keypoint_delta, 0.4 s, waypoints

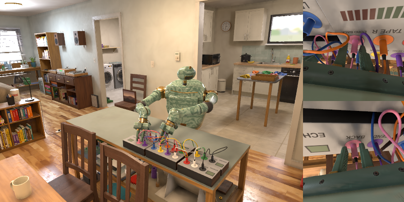R -106 682 1347, -19 82 -55, 93 -3 -36, 27. L 46 674 1303, -49 83 -27, 47 -1 -88, 26. Base. Camera 758, -1 28 96, 100 3 0

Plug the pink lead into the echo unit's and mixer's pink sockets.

R501501500500501502500501502 L501501500503500496499500504 B500500500
